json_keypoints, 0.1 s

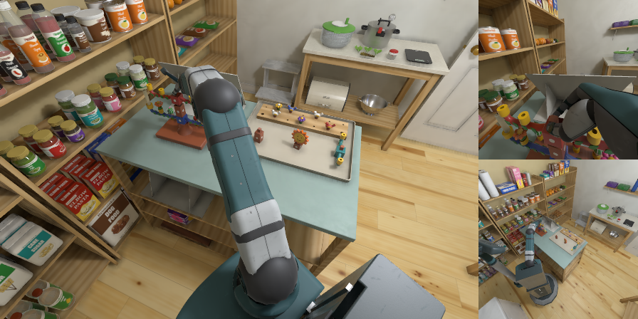R 826 -221 252, 64 33 -70, 46 -89 0, 5, tips 16 32 124, 16 59 125, 7 45 63. Base. Head -40 49. Camera 0 122 776, 50 -43 -75, -64 -76 0
{"arm": {"points": [749.8, -260.6, 335.3, 820.4, -209.6, 251.7, 831.9, -231.6, 251.7], "thumb": [15.6, 32.2, 123.7], "index": [15.8, 59.0, 125.3], "middle": [6.8, 44.9, 63.5]}, "base": [0.0, 0.0, 0.000], "head": [-0.700, 0.850]}

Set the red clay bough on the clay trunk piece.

{"arm": {"points": [749.4, -261.2, 334.1, 821.0, -212.1, 250.7, 830.3, -229.8, 250.7], "thumb": [18.1, 38.2, 121.7], "index": [16.8, 52.6, 123.9], "middle": [6.8, 45.0, 63.5]}}
